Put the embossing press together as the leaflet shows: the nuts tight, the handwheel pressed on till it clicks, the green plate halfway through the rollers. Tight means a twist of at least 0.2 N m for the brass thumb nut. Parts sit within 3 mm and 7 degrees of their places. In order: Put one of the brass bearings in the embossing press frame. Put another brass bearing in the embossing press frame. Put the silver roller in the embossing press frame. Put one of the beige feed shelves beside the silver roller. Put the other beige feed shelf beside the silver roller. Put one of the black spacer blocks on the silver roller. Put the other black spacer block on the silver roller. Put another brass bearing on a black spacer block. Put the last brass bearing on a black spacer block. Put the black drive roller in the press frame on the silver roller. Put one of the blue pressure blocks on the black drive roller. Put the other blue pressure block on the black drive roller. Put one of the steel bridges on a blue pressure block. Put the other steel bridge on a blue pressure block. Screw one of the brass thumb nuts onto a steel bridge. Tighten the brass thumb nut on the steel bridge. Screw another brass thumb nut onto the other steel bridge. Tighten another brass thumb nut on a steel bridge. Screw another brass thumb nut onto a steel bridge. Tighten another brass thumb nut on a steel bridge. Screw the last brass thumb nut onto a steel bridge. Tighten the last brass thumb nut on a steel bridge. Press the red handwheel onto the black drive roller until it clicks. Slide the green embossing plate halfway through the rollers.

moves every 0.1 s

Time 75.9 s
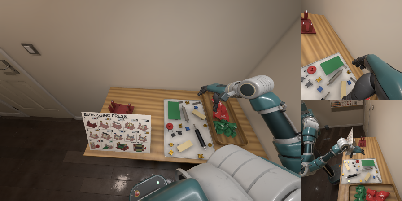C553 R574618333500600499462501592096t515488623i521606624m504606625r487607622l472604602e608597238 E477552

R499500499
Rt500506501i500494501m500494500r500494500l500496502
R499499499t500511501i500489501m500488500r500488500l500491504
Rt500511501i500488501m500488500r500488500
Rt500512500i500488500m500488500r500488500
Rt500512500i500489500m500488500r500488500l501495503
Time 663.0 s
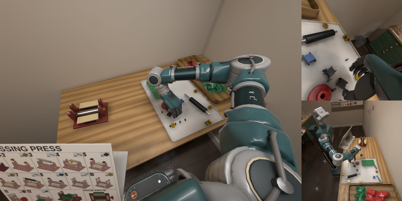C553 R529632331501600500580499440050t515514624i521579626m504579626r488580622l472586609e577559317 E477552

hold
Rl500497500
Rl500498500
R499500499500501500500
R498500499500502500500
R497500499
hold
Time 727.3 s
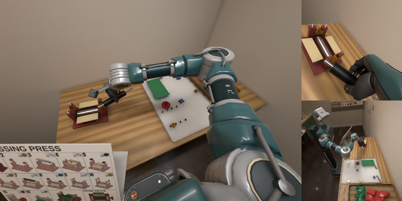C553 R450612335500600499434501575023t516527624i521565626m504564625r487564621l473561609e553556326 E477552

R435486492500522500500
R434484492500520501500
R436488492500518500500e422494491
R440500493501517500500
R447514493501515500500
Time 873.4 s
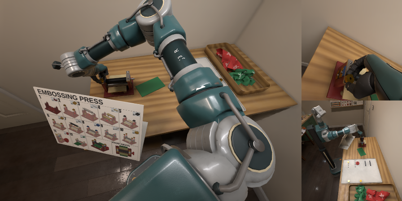C559 R430618353501600501512499599015t514533624i524564625m506562624r490540559l479540554e504537332 E464558

Rt505532485i497483494m500487495r500501497l500501498
R500499500501502500500t505528488i498485495m500489496r500501498l500501498
R500500500500513500500t505527489m500490496
R499500500500525499500t504525490i497486496m500490496r500501499l500501499
R499500500500532499500t504523491i497488496m500491496e473508490
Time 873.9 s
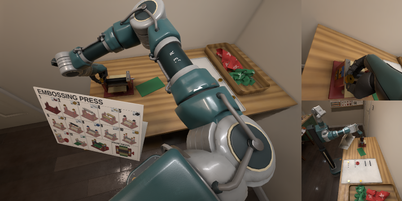C559 R430618353501600501534499594016t511532624i524563625m506563624r490541557l478541551e500539331 E464558

R500500499500533500500t507523492i497490497m500491497r500502499
R501500499500533500500t510522492i498491497
R501500499500531500500t511523492m499490496
R500500498500520500500
Rt512524491i498489496m500490495
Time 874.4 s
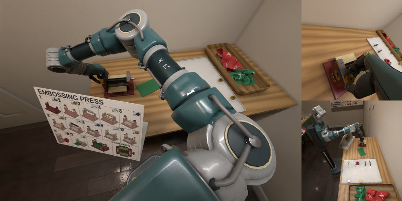C559 R430618353501600501573499569016t513532624i524563625m505564625r490543556l478542551e490544326 E464558

Rt509525490i497488496m500489495
Rt509527489m500488494
R501500499500503500500t509529487i497487495m500487494
R501500499500518500500i497486495
R501500499500534500500t509530487e477515487
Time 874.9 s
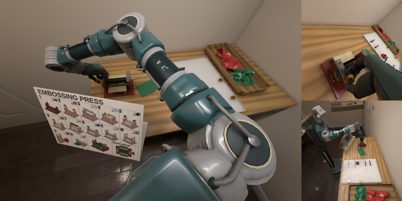C559 R430618353500600501583499556015t513533624i524562625m506563624r490543556l478542551e488545326 E464558

R501500499500543499500
R501499499500542499500
R502500498500527500500t512528488i497488496
R502500496500511500500t514526489i497490496
R502499496t516525490i497491497m499486494
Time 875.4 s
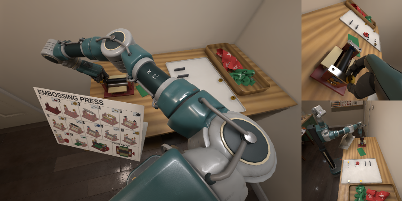C559 R430618354501600501599499513015t509533623i525561624m506565625r490543556l478542551e479552319 E464558

Rt517524491i497492497m499487495
R502499497500503500500
R501499498500516500500t516523491i497490496m500489495
R501500501500528500500t513523491i497488496m500492496
R501500501501523500500
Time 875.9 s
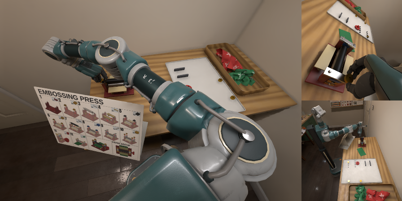C559 R430618353501600500599499489015t512533623i524565625m505560623r490543556l478542551e475556316 E464558

R501499501501511501500t513526489i497484494m500493497
Rt515528488i497483494m500492497
R502499501t516529487i497482493m500491496
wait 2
Rt513522492i497487496m500494498
Rt505507498i499495499m500498499
Rt500499500i500501500m500501500
